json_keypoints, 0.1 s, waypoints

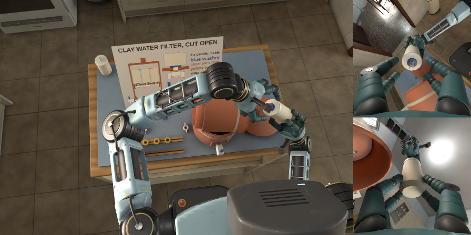R 359 -223 1129, 33 52 79, -56 -56 61, 35, tips 19 -25 130, 19 26 131, -19 25 131, -19 -24 131. L 370 -136 1219, -7 -70 -72, -65 58 -50, 51, tips 19 34 131, 19 -34 131, -19 -34 131, -19 34 131. Base. Camera 116 150 1941, 32 -3 -95, -11 -99 0
{"right": {"points": [319.4, -284.8, 1034.1, 374.4, -207.2, 1112.1, 343.7, -237.8, 1145.2], "thumb": [19.2, -24.8, 130.4], "index": [18.6, 25.9, 130.8], "middle": [-18.6, 25.1, 130.8], "ring": [-18.6, -24.1, 131.0]}, "left": {"points": [377.9, -53.0, 1305.3, 346.5, -115.8, 1201.7, 392.9, -156.9, 1237.2], "thumb": [19.0, 33.6, 131.4], "index": [18.6, -34.0, 131.2], "middle": [-18.6, -34.3, 131.0], "ring": [-18.6, 34.0, 131.0]}, "base": [0.0, 0.0, 0.000]}

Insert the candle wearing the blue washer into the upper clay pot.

{"right": {"points": [320.4, -285.9, 1034.2, 371.1, -212.3, 1116.6, 348.7, -234.3, 1140.6], "thumb": [18.7, -7.6, 125.1], "index": [18.6, 0.5, 121.7], "middle": [-18.6, -0.7, 120.8], "ring": [-18.6, 0.5, 121.3]}, "left": {"points": [377.3, -49.8, 1310.2, 346.4, -111.9, 1206.0, 392.9, -152.9, 1240.9], "thumb": [19.0, 34.2, 130.9], "index": [18.6, -33.9, 131.3], "middle": [-18.6, -35.0, 131.0], "ring": [-18.6, 34.5, 131.1]}, "base": [0.0, -0.2, 0.001]}
